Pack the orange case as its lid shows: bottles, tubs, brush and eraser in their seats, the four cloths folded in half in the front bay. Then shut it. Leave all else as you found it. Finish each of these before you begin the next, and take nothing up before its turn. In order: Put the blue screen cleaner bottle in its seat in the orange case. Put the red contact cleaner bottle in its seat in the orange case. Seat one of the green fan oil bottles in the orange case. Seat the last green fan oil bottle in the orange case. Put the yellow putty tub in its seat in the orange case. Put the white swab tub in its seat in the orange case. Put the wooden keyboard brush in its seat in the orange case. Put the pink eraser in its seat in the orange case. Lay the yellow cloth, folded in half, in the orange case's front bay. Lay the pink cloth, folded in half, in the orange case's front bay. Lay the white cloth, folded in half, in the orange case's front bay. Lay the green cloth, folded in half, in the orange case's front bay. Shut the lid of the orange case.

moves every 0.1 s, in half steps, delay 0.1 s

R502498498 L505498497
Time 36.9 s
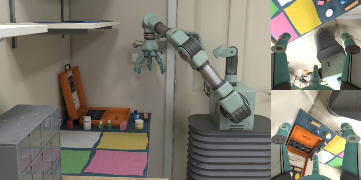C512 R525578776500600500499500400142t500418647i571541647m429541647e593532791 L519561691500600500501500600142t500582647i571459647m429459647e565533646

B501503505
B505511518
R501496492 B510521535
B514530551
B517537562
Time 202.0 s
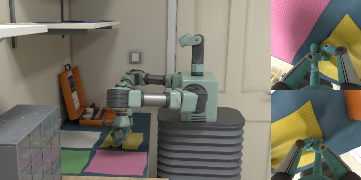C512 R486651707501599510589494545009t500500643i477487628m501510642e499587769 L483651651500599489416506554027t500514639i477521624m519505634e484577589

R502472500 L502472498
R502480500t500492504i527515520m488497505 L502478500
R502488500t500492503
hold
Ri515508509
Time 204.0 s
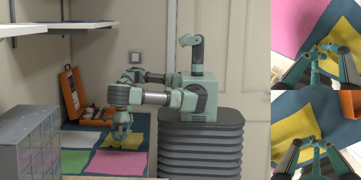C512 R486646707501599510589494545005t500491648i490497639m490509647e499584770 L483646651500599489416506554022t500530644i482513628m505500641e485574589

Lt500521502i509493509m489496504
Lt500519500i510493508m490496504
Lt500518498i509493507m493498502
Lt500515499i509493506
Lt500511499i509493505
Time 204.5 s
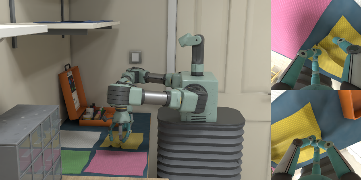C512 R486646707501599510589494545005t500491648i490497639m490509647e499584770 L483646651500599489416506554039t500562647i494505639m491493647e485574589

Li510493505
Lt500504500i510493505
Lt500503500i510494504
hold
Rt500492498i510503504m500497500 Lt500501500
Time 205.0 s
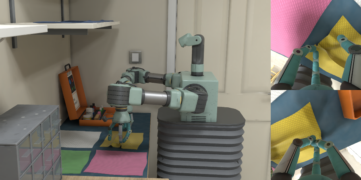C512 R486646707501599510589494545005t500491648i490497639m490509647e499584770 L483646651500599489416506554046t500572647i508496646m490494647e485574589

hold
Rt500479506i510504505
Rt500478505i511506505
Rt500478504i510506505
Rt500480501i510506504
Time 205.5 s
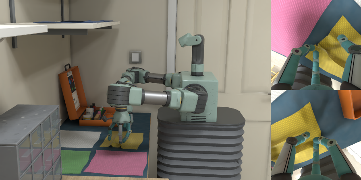C512 R486646707501599510589494545015t500469652i502501643m489507647e499584770 L483646651500599489416506554049t500573647i510494646m490494647e485574589

Rt500479500
Rt500479499m500499500
Rt500482497
Rt500484496
Rt500486496
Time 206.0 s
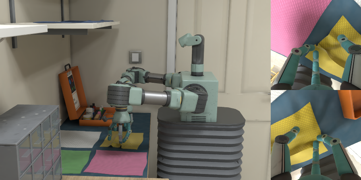C512 R486646707501599510589494545041t500438650i510505646m490506647e499584770 L483646651500599489416506554049t500573647i510494646m490494647e485574589

hold
hold
R504496499500504502500 L504498503502498502500
R509496497497508506500 L507496505503494505500
R513496494496516509500 L511496508506488509500
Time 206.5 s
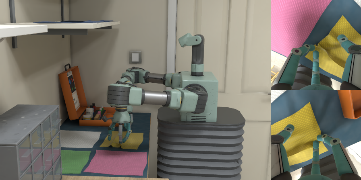C512 R486646707501599510590495544048t500427647i510505646m490506647e499584770 L483646651499599490416505554049t500573647i510494646m490494647e485574589

R518496491494522513500 L514494513508484512500
R520494489493528515500 L516494515510480514500
R522494488493532517500 L517494517511476516500
R525494486491532517500 L517494517511476516500
R525494486491534519500 L519494518511474516500
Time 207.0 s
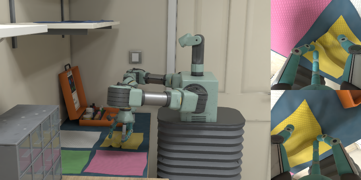C512 R489646705493599507596505528048t500427647i510505646m490506647e500586771 L485646654491600495410494542049t500573647i510494646m490494647e485575588

R525494486491534519500 L519494520511476516500
R525494486493534519500 L519494520513476517500
R522494488493534517500 L517494517513476517500
R522494488491532517500 L518496515511476516500
R520498489491532517500 L516502515509478516500
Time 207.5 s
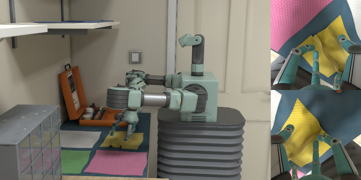C512 R494645702481598504598519504048t500427647i510505646m490506647e499589769 L488645658480598502405480525049t500573647i510494646m490494647e484577590

R518502489493530517500 L515510517510480514500
R516518491496522513500 L512524512506486509500
R514534492 L509534508
R509538495 L504534503
R505532497 L502526500
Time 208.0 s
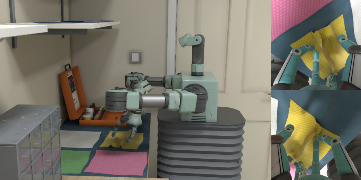C512 R496648700473596504595528487048t500427647i510505646m490506647e498592766 L490649661473596504405473514049t500573647i510494646m490494647e482581594

R504518499 L502514500
R504508501
hold
hold
hold
hold
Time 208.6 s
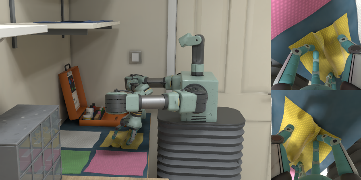C512 R497652700472596504595528487048t500427647i510505646m490506647e498595766 L490652661473596504405472514049t500573647i510494646m490494647e482583594

hold
R502500500 L502500500
hold
R500502500 L500502500
R500502500 L500502500
R500502500 L500502500
R500502500 L502502500
R502502500 L502502500
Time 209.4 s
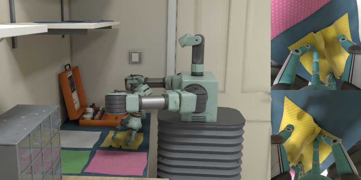C512 R496653700472596504595528487048t500427647i510505646m490506647e498596766 L490653661473596504405473513049t500573647i510494646m490494647e482584594

R502502500 L502502500
hold
L500500500
Rm500501500 L500500500
hold
Rm500502500 Li499499500m500499501
hold
Rm500503500 Lm499499501
R500500500
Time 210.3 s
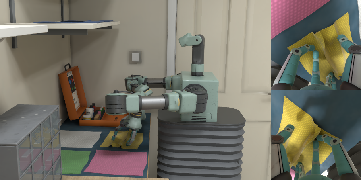C512 R496653700472596504595528487048t500427647i510505646m490506646e498596766 L490653661473596504405473514048t500573647i510494646m490494647e482584594

R500502500 L500502500m498499501
R502498500m500502501 L502498500
Rm500502502 Lm497499501
Rm500501502
Rm500501502 Lm498500501
Rm499500502 L502498500m499500500
Rm498500501 Li501500500 B498500500
Rm497500500 Lm500500501 B489500500
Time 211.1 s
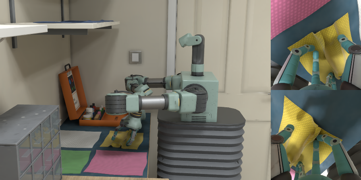C512 R496653700473596504595528487048t500427647i510506646m491506647e498596766 L490653661473596504405473513048t500573647i510494646m490494647e482584594

Rm496501499 Lm500500501 B475501500
Rm496504500 Lm500498501 B465501500
Rm496508501 Li501497502m499494501 B466501500
Rm498506501 B477501500
Rm501500501 Li500500501m499499500
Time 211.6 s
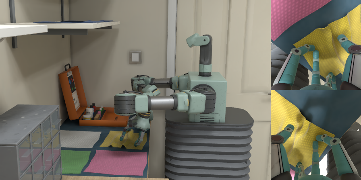C512 R509653699472596504595528487049t500427647i510505646m488507646e510596764 L503653659472596504405472514048t500573647i510494646m490494647e494584593

Rm502497500 Li499501500m500502500
Rm503497500 Li499501499m500502500
Rm502496500
Lm500502500
Rm499497500 Lm499501500
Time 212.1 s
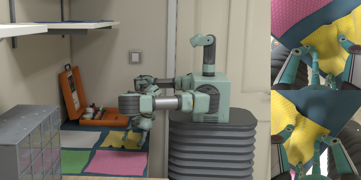C512 R510653698473596504595527487048t500427647i510505646m490508646e512596764 L504653659473596504405473513048t500573647i509494646m490493647e496584592

hold
hold
hold
hold
R500488500 L500488500
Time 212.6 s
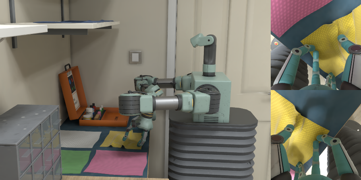C512 R511653698473596504595528487048t500427647i510505646m490506646e512596764 L504653659473596504405473513048t500573647i509494646m490494646e496584592

R498478500 L498478500
R490462500 L490462500
R484452501500500498500 L484454501500500498500
R479456502498500489500 L477458502498500489500
R483472503498500487500 L481474503
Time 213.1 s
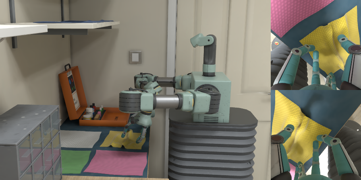C512 R509648698473596504595527487048t500427647i510505646m490505646e512593764 L502648659473596504405473513048t500573647i510494646m490494646e496581591

L489488502
hold
L500496500500500498500
hold
hold
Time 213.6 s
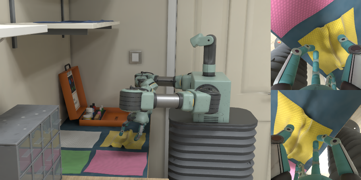C512 R507645699478598503597522487048t500427647i510505646m490505646e513591766 L500646659478597503404478514048t500573647i510494646m490494646e497579590

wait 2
R502500500 L502500500
R500504500 L502504500
R500506500 L500506500
R500506500 L500506500
R500506500 L500506500
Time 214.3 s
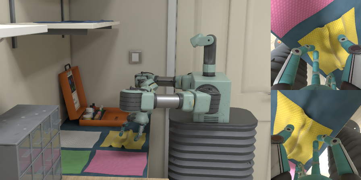C512 R507646699478598503597522487048t500427647i510505646m490505646e513592766 L500646659478598503403478514048t500573647i510494646m490494646e497580590

L500506500
R500506500 L502506500
R500506500 L500506500
R500506500 L500506500
R502504500 L500504502
